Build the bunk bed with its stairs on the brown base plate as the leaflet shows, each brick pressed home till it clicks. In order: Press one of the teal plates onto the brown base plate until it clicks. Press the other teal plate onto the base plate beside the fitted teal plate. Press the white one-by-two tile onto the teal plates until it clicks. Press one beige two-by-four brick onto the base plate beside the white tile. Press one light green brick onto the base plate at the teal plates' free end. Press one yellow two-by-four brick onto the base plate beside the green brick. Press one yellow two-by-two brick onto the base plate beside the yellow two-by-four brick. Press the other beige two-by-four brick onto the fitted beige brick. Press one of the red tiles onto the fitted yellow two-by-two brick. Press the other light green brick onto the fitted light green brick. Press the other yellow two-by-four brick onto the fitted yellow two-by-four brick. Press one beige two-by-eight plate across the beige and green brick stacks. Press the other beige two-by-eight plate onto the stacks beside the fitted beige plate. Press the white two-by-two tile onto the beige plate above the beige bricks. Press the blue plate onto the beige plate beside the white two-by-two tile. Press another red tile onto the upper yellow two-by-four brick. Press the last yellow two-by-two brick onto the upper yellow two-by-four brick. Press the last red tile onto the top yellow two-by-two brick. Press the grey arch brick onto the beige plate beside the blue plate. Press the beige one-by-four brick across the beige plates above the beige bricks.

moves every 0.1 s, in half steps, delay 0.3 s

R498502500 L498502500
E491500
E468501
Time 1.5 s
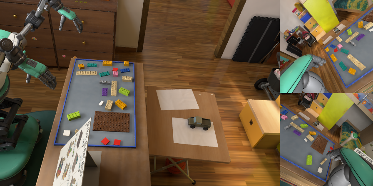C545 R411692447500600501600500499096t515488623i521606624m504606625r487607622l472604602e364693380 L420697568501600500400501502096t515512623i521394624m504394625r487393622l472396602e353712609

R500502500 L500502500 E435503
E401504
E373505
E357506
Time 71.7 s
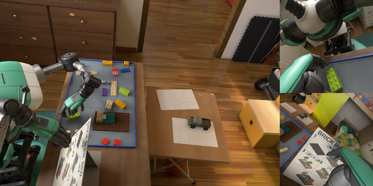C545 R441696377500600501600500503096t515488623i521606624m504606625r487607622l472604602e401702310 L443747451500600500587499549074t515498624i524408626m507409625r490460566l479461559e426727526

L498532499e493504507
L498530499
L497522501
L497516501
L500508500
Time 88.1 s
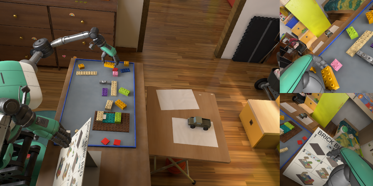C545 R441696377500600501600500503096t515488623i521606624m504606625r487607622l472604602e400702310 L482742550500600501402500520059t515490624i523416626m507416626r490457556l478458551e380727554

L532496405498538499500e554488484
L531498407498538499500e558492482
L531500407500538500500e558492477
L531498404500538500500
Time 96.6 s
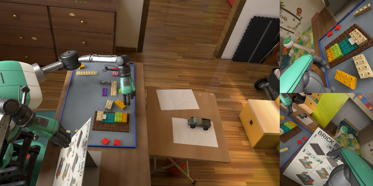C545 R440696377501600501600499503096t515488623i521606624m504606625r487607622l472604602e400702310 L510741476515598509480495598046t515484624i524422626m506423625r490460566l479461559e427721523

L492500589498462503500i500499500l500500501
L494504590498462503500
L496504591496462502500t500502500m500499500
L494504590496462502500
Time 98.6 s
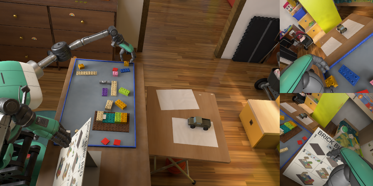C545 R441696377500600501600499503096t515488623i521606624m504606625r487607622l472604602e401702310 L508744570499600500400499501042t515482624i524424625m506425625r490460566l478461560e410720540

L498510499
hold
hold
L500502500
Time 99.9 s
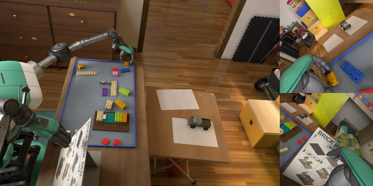C545 R441696377500600501600500503096t515488623i521606624m504606625r487607622l472604602e401702310 L509751573500600500400500498042t515482624i524424625m506425625r490460566l478461560e409723541

hold
hold
Lt500497500i500503500m500503500
Lt500495500i500505500m500505500
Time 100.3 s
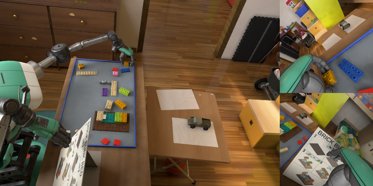C545 R441696377500600501600500503096t515488623i521606624m504606625r487607622l472604602e400702310 L509754573501600500400501498042t515482624i524424625m506425625r490460566l478461560e409725542

Lt500495500
Lt500495500i500505500m500505500
Lt500496500i500505500m500505500
Lt500496500i500505500m500505500
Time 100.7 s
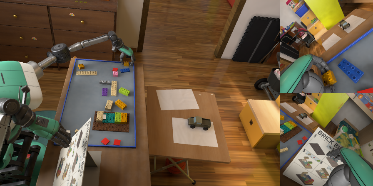C545 R441696377500600501600500503096t515488623i521606624m504606625r487607622l472604602e401702310 L509754573501600500400501498035t515478624i524428625m506428625r490460566l478461560e409725542

Lt500499500i500501500m500501500
Lt500493498i500502499m500502499r500500499l500500499
Lt501487497i499505499m500505498r500500497l501500497
Lt501484496i499507498m499507497
Lr500500497l501499497
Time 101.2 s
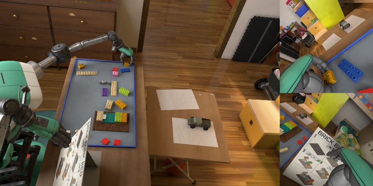C545 R441696377500600501600500503096t515488623i521606624m504606625r487607622l472604602e401702310 L509754573501600500400501498029t515476625i524432626m506432626r490460566l478461560e409725542

L498496499t501484496i499509498m499508497r500500497l501499497
L498490499i499508498r500500497
L500482500m500508498r500500497l500500498
L500480500
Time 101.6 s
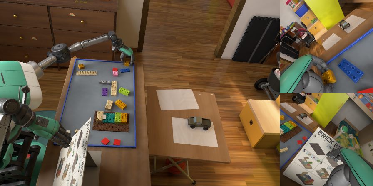C545 R441696377500600501600500503096t515488623i521606624m504606625r487607622l472604602e401702310 L509754573501600500400501498027t515474624i524432625m506432625r490460563l479461557e409725542

L500486500t501489498i500505499m500505499r500499497l500500498
Lm500505498l500499498
hold
L498502499r499499498l500499499
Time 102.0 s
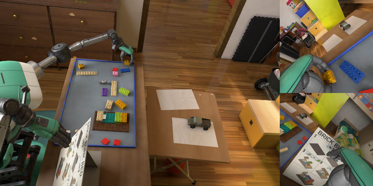C545 R441696377500600501600500503096t515488623i521606624m504606625r487607622l472604602e401702310 L509751573501600500400501498027t515474624i523433625m506433625r490460560l479460554e410723541

hold
hold
L500492488r500498499l500499499
L501482472
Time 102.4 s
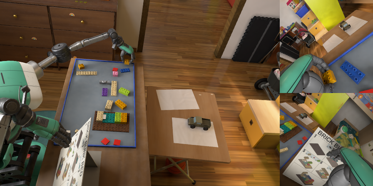C545 R441696377500600501600500503096t515488623i521606624m504606625r487607622l472604602e401702310 L509750573501600500400501498027t515475625i524432625m506432625r490459557l479459552e410723541

L502478443
L503482418e474492515
L504486402t501488497i499506499m500506498e478492513
L505488393t502486496i499507498e481492507
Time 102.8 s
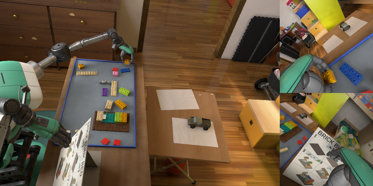C545 R441696377500600501600500503096t515488623i521606624m504606625r487607622l472604602e401702310 L509748570501600500400501498027t515475625i524432625m506432625r490457556l478458551e409723542

L505490388499500502500t502484496i499508498m500507498
L504494390m499508498
L506494391
L506496391
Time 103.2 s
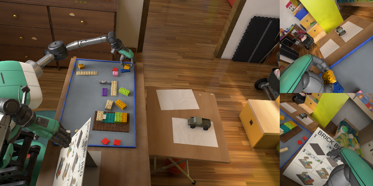C545 R441696377500600501600500503096t515488623i521606624m504606625r487607622l472604602e400702310 L509744551501600500400501498027t515474624i524432625m507432625r490457556l478458551e404722545

L505494388
L505496388e524484484
L506496391e529480480
L506496391
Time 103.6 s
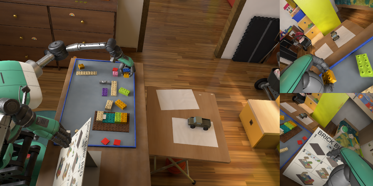C545 R441696377500600501600500503096t515488623i521606624m504606625r487607622l472604602e400702310 L509743528500600500400500498027t515474624i524433625m506433626r490457556l478458551e405722544

L504496390
L504498390t501486496i499507498m500507497
L506498391t501489498i499506499m500505498e542480462
L506500391
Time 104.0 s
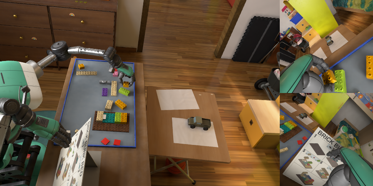C545 R441696377500600501600500503096t515488623i521606624m504606625r487607622l472604602e400702310 L509741505500600500400500498027t515474624i524433625m506433626r490457556l478458551e410719540

L506498391t501489497
L505502388
L507502389500502500500e544480443
L506502391
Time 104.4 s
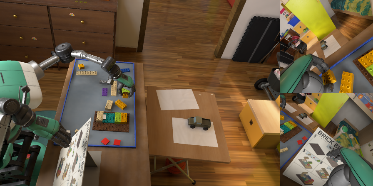C545 R441696377500600501600500503096t515488623i521606624m504606625r487607622l472604602e400702310 L509741485500600500400500498027t515475624i524433625m506433625r490457556l478458551e419716532

L505500393
L503502399
L504508416
L504510437e521490454
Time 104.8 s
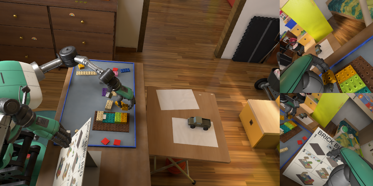C545 R441696377500600501600500503096t515488623i521606624m504606625r487607622l472604602e400702310 L510741460500600500400500499027t515475624i524433626m506433625r490457556l478458551e428714521

L502514466e511492474
L500514488
L498510499
L497508501
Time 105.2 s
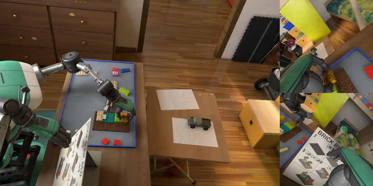C545 R441696376500600501600500503096t515488623i521606624m504606625r487607622l472604602e400702310 L510742441500600500400500499027t515475624i524433626m506433625r490457556l478458551e434713508

L500506500
hold
hold
hold
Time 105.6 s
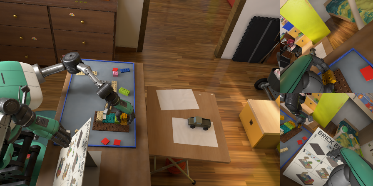C545 R441696377500600501600499503096t515488623i521606624m504606625r487607622l472604602e401702310 L510744440500600500400500499027t515475624i524433626m506433625r490457556l478458551e434713508

L494502499
L491506499
L493516500499502497500
L497524501
L500528500500500500500
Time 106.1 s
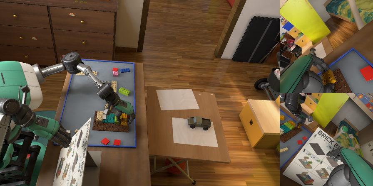C545 R441696377500600501600500503096t515488623i521606624m504606625r487607622l472604602e401702310 L510744440500600500400500499027t515475624i524433626m506433625r490457556l478458551e434713508

L500526500
L498522499
L499516502
L498510503
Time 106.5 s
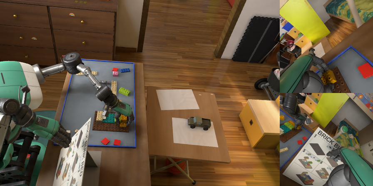C545 R441696377500600501600500503096t515488623i521606624m504606625r487607622l472604602e401702310 L509748440501600500400501499027t515475624i524433626m506433625r490457556l478458551e434715509

L500506504t500489498
L499506502
hold
hold
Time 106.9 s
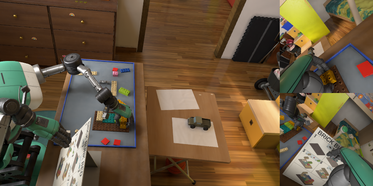C545 R441696377500600501600500503096t515488623i521606624m504606625r487607622l472604602e401702310 L509751440501600500400501499027t515475624i524433626m506433625r490457556l478458551e434716510

hold
L499504497
Lt501488497i499506498m500505498
Lt501486497i499507498m500506498
Lt501484496
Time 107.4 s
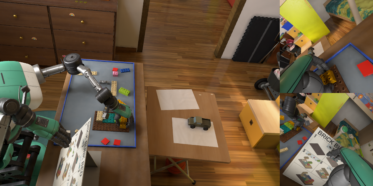C545 R441696377500600501600500503096t515488623i521606624m504606625r487607622l472604602e401702310 L509751440501600500400501499027t515475624i524433626m506433625r490457556l478458551e434717510

Li499507498m500507498
L500504500
L502504501
L503504502
L505504503
hold
L502506501
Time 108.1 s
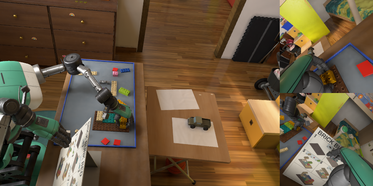C545 R441696377500600501600500503096t515488623i521606624m504606625r487607622l472604602e401702310 L509751440501600500400501499027t515475624i523433625m506433625r490457556l478458551e434717510

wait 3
Lt501492498i500504499m500503499
L500502500t500499500i500500501m500501500
Lt500501500i500499500m500499500
L500498500t500501500i500498500m500498500
L499478502t500502500i500497500m500498500
L499456502502500501500t500502500i500497500m500497500e496470491
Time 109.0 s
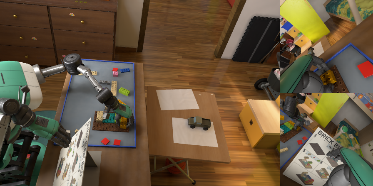C545 R441696377500600501600500503096t515488623i521606624m504606625r487607622l472604602e401702310 L509751440501600500400501499028t515476624i523433625m507432625r490457556l478458551e434717510

L487460502511500505500t500503500i500497500m500496500
L476482502520500510500i500497500r500501502l500501501
L468502502525500513500r500502506l501502505
L472504504526500511500r500502504l500502504
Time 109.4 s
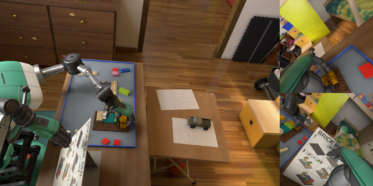C545 R441696377500600501600500503096t515488623i521606624m504606625r487607622l472604602e401702310 L509747440501600501400501499033t514478624i523430625m507430625r490457556l478458551e434715509

L480510502516502508500r500502506l501502506
L490518501t501500500r500501505
L496528500l501500504
L497532498r500500502
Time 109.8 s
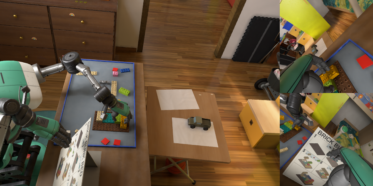C545 R441696376500600501600500503096t515488623i521606624m504606625r487607622l472604602e400702310 L504745442494598517400494499038t514480624i523427625m507427625r490459560l478460554e434710504

L497538498i501498501r500500501
L496542500i502497501
L496540500501500505500i502498501
L497536501
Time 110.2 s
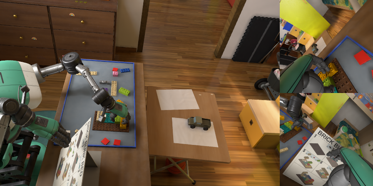C545 R440696377501600501600499503096t515488623i521606624m504606625r487607622l472604602e400702310 L502747442495598519400495499037t515480624i523429625m507427625r490460565l479461559e435711504

L499518502i503498502
L502498504e499482490
L503486502e497478489
L500480500i502497501e499484490
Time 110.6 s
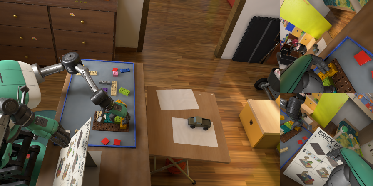C545 R440696377501600501600499503096t515488623i521606624m504606625r487607622l472604602e400702310 L502747441497598518400497498038t515480624i522427624m507427625r490460565l479461559e435712505

L498482499i500499500
Li499501499
hold
hold
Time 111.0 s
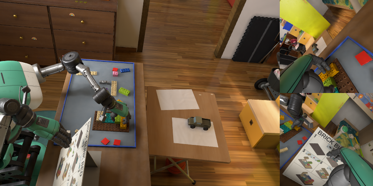C545 R441696376500600501600500503096t515488623i521606624m504606625r487607622l472604602e400702310 L503745442493598519400493499039t515480624i525425626m507427625r490460565l479461559e434709504

Li499500500
hold
hold
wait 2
L493498512498502499500t500502500i500498500m500498500
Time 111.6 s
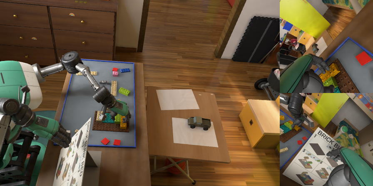C545 R441696377500600501600499503096t515488623i521606624m504606625r487607622l472604602e400702310 L503744442493598519400493499038t515480624i524426625m507427625r490460565l479461559e434709504

L485492528497504498500
L475490553492506498500m500498500
L464492570489508495500
L458498584486510496500e437514602
L454502591484512495500
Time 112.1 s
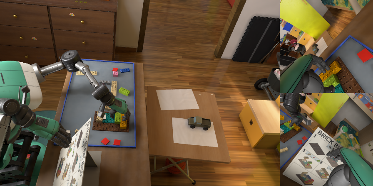C545 R441696376500600501600500503096t515488623i521606624m504606625r487607622l472604602e400702310 L501742445494598518400494501042t515481624i524424625m507425626r490460565l479461559e433709507

L455506589484512495500
L457514582486510496500
L469518563489508498500
L479520541493506500500
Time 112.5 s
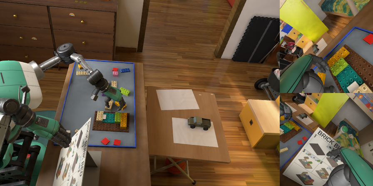C545 R441696377500600501600499503096t515488623i521606624m504606625r487607622l472604602e400702310 L493742463499600508400498509042t515482624i524424625m507424626r490460565l479461559e422713527

L490520520
L496518507
L499514502
hold
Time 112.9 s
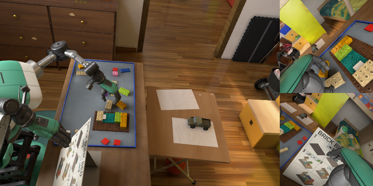C545 R441696377500600501600500503096t515488623i521606624m504606625r487607622l472604602e400702310 L488745475500600501401500515042t515482624i524424625m507424626r490460565l479461559e410719541

L498504499
hold
hold
L500502500
L500504500
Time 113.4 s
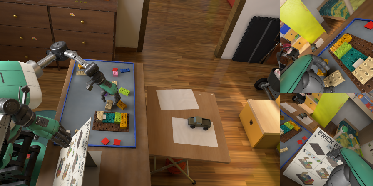C545 R441696377500600501600500503096t515488623i521606624m504606625r487607622l472604602e400702310 L488747475500600501401500514042t515482624i524424625m507424626r490460565l479461559e409720542

L500512500498500499500
L500522500
L500528500
L499528497500502500500
L498522499
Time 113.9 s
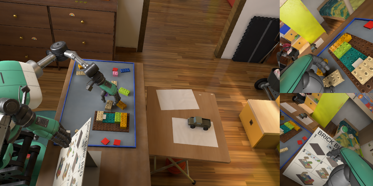C545 R441696377500600501600500503096t515488623i521606624m504606625r487607622l472604602e400702310 L488748475500600500401500514042t515482624i524424625m507424626r490460565l479461559e408721542

L500514500
hold
L500504500
Lt500497500i500503500m500503500
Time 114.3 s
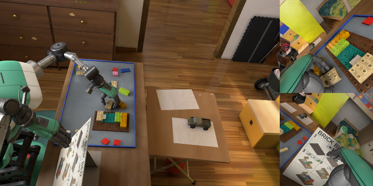C545 R441696377500600501600500503096t515488623i521606624m504606625r487607622l472604602e400702310 L488753475500600500401500515042t515482624i524424625m507424626r490460565l479461559e408723542

Lt500494500i500505500m500505500
Li500505500m500505500
Lt500495500i500505500m500506500
Lt500496500i500505500m500506500
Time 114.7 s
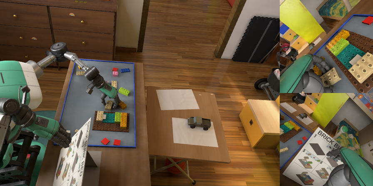C545 R441696377500600501600500503096t515488623i521606624m504606625r487607622l472604602e400702310 L488753475500600500401500515039t515480624i524426625m507426626r490460565l479461559e408723542

Lt500496500i500505500m500506500
Lt500499500i500501500m500501500
Lt500492498i500502499m499503498l500500499
Lt501486496i499505498m499506497r500500497l500500497
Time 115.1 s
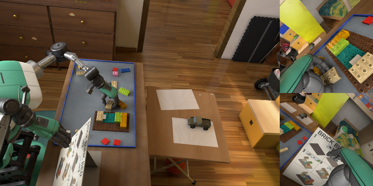C545 R441696377500600501600500503096t515488623i521606624m504606625r487607622l472604602e400702310 L488753475500600500401500515029t515476625i524431626m507431626r490460565l479461559e408723542

Lt501483495i499507498m499508497
Lm500508497r500500497
L500498500t501485496i499508498r500500497l501499498e497488501
L500492500l501499498
L500482500r500500497l501499498
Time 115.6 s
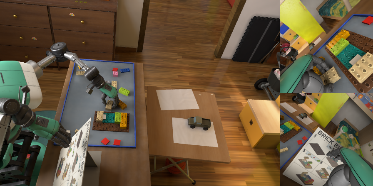C545 R441696377500600501600500503096t515488623i521606624m504606625r487607622l472604602e400702310 L488753475500600500401500515027t515474624i523432625m506432625r490460564l479461558e408723542

L498480499r500499497l500500498
L500486500
Lr500499498l500500498
hold
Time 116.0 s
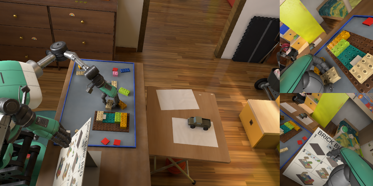C545 R441696377500600501600500503096t515488623i521606624m504606625r487607622l472604602e400702310 L488752475500600500401500515027t515474624i523432625m506432625r490460560l479460555e408721542

hold
L498484499r499499499l500499499
L495466492500498500500
L485456467498494499500
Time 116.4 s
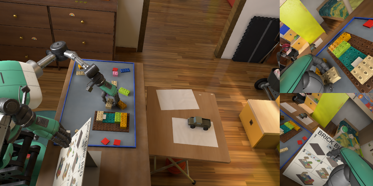C545 R441696377500600501600500503096t515488623i521606624m504606625r487607622l472604602e400702310 L488750475500600500401500515027t515474624i523432625m506432625r490459557l479460552e408721542

L474460439497490501500r500499499
L465472420499486502500
L463490412500484500500e540464461
L465504423500486500500
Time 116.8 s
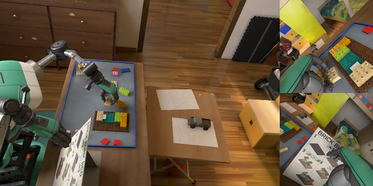C545 R441696377500600501600500503096t515488623i521606624m504606625r487607622l472604602e400702310 L487744472500600499401500513027t515474624i523432625m506432625r490458557l478459551e409719541

L474514442500490500500
L485518470
L495520490
L498516499499500502500
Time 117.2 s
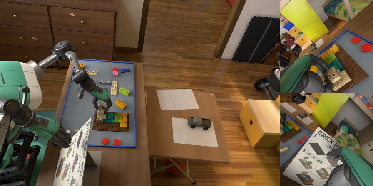C545 R441696376500600501600500503096t515488623i521606624m504606625r487607622l472604602e401702310 L478741454500600499400500502027t515474624i523432625m506432625r490457556l478459551e417713533

L500510500
hold
hold
hold
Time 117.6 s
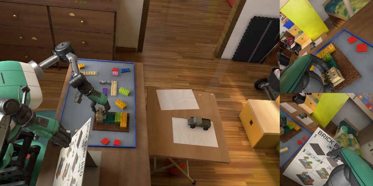C545 R441696377500600501600500503096t515488623i521606624m504606625r487607622l472604602e401702310 L477744452500600498400500501027t515474624i523432625m506432625r490457556l478459551e419713531

L502508501501500498500
L502516501502500497500
L500518500
L500514500
L500508500
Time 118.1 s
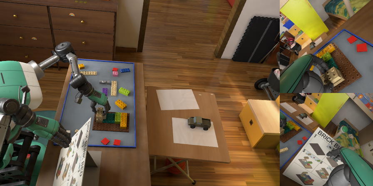C545 R441696377500600501600500503096t515488623i521606624m504606625r487607622l472604602e400702310 L477744452500600499400500501027t515474624i523432625m506432625r490457556l478459551e419714531

hold
L500506500502500501500
hold
hold
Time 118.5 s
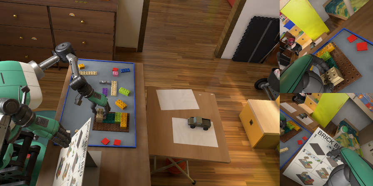C545 R440696377501600501600499503096t515488623i521606624m504606625r487607622l472604602e400702310 L477746452501600499400501501027t515474624i523432625m506433625r490457556l478459551e419715532

Lt500488497i500506499m500506498
L500504500t500496500i500502500m500502500
Lt500501500i500499500m500499500
L498500499t500501500i500499500m500499500
L498478499t500501500i500498500m500498500
L497458501502500501500t500502500i500497500m500498500
L489464503510500504500t500503500i500497500m500497500
